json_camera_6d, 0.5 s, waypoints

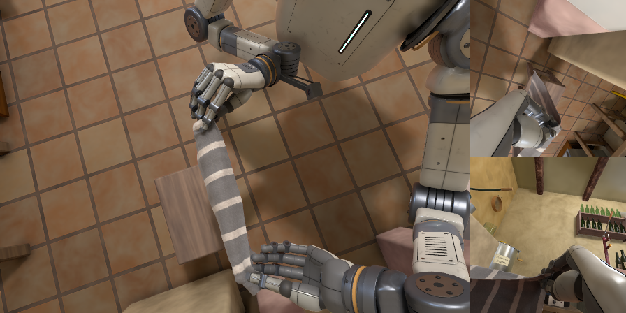R -53 -60 432, -63 76 13, -41 -19 -89, 0, tips 16 48 123, 26 54 127, 6 44 124, -13 47 122, -28 49 109. L 33 185 374, -97 -6 25, -22 -29 -93, 0, tips 14 -41 125, 23 -50 126, 4 -50 125, -12 -47 122, -28 -49 109. Camera 977, -1 -16 -99
{"right": {"position": [-0.053, -0.060, 0.432], "rotation": [0.654, 0.617, -0.438, -0.414, -0.193, -0.890], "gripper": 0.000, "thumb": [0.016, 0.048, 0.123], "index": [0.026, 0.054, 0.127], "middle": [0.006, 0.044, 0.124], "ring": [-0.013, 0.047, 0.122], "little": [-0.028, 0.049, 0.109]}, "left": {"position": [0.033, 0.185, 0.374], "rotation": [-0.122, 0.957, -0.265, -0.220, -0.286, -0.933], "gripper": 0.000, "thumb": [0.014, -0.041, 0.125], "index": [0.023, -0.050, 0.126], "middle": [0.004, -0.050, 0.125], "ring": [-0.012, -0.047, 0.122], "little": [-0.028, -0.049, 0.109]}}

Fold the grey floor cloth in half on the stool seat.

{"right": {"position": [-0.098, -0.040, 0.465], "rotation": [0.654, 0.617, -0.438, -0.414, -0.194, -0.890], "gripper": 0.000, "thumb": [0.019, 0.074, 0.109], "index": [0.019, 0.034, 0.118], "middle": [0.005, 0.039, 0.121], "ring": [-0.013, 0.047, 0.122], "little": [-0.028, 0.049, 0.109]}, "left": {"position": [-0.012, 0.206, 0.409], "rotation": [-0.121, 0.956, -0.266, -0.219, -0.287, -0.932], "gripper": 0.000, "thumb": [0.019, -0.074, 0.108], "index": [0.018, -0.030, 0.117], "middle": [0.005, -0.042, 0.121], "ring": [-0.012, -0.048, 0.122], "little": [-0.028, -0.049, 0.109]}}
